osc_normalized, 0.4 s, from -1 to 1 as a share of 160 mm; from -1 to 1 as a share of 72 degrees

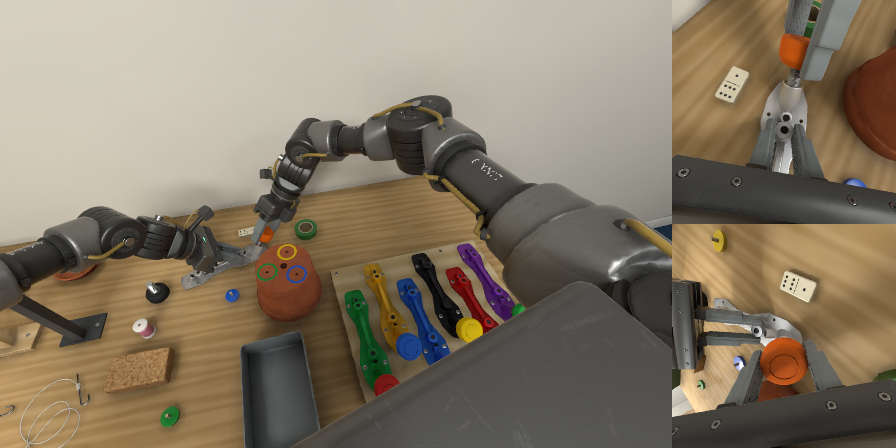R 623 -69 37, -5 57 -82, 47 -71 -53, 47. L 615 10 8, 6 -64 -77, -100 -10 0, 19. Base. Camera 120 -34 624, 59 -28 -76, -44 -90 0

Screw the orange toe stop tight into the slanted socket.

[-0.004, 0.003, 0.004, -0.034, 0.380, -0.548, 0.22, 0.000, 0.000, 0.000, 0.000, 0.000, 0.000, 0.84, 0.000, 0.000, 0.000]
